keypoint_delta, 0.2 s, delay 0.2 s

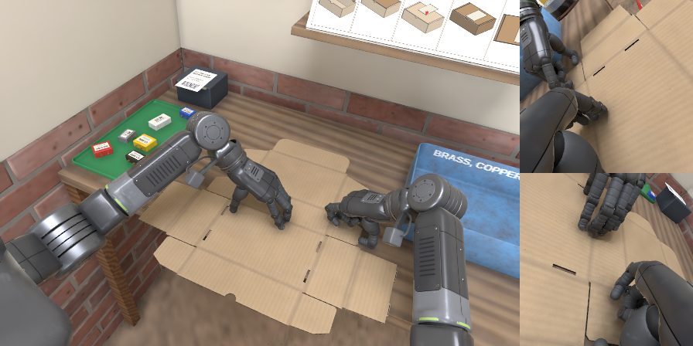R 213 615 484, -6 100 6, -74 -8 66, 31, tips 14 14 107, 16 77 107, 6 44 74, -10 40 66, -21 39 59. L 21 599 516, 4 100 5, -94 2 34, 96, tips 14 10 124, 21 -102 126, 5 -101 124, -13 -102 122, -27 -100 105. Base. Camera 614, 3 68 74, 100 -4 0

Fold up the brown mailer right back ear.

R494480502496499504503499498t503502498i500500500m500500500r500500500l501500500 L501511501499499496491503500t502497501i500500500m499498502r500501500l500499500 B500500500
